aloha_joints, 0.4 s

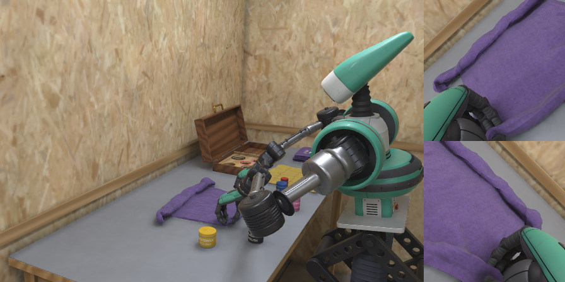R joints 87 54 -102 121 36 -61 74, 479 -121 14, 1 0 -100, 98 17 1, 11, tips 15 36 123, 21 60 124, 4 64 124, -12 60 122, -28 62 109. L joints 59 54 -75 130 26 -78 74, 435 118 15, 1 0 -100, -100 3 -1, 10, tips 15 -36 123, 21 -60 125, 4 -62 124, -12 -59 122, -28 -61 109. Torso joints 224. Base. Camera -141 1411 690, 44 -86 -26, -89 -46 2
[1.030, 0.948, -1.317, 2.262, 0.447, -1.364, 1.295, 0.11, 0.015, -0.036, 0.123, 0.021, -0.060, 0.125, 0.004, -0.062, 0.124, -0.012, -0.059, 0.122, -0.028, -0.061, 0.109, 1.520, 0.947, -1.772, 2.115, 0.631, -1.058, 1.289, 0.11, 0.015, 0.036, 0.123, 0.021, 0.060, 0.124, 0.004, 0.064, 0.124, -0.012, 0.060, 0.122, -0.028, 0.062, 0.109, 0.224, 0.000, 0.000, 0.000]

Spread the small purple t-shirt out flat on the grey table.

[1.029, 0.943, -1.319, 2.253, 0.451, -1.363, 1.291, 0.23, 0.015, -0.028, 0.125, 0.021, -0.065, 0.126, 0.004, -0.066, 0.125, -0.012, -0.066, 0.122, -0.027, -0.068, 0.109, 1.517, 0.944, -1.775, 2.109, 0.634, -1.056, 1.287, 0.23, 0.015, 0.028, 0.124, 0.021, 0.066, 0.125, 0.004, 0.065, 0.125, -0.013, 0.066, 0.122, -0.028, 0.068, 0.109, 0.223, 0.000, 0.000, 0.000]
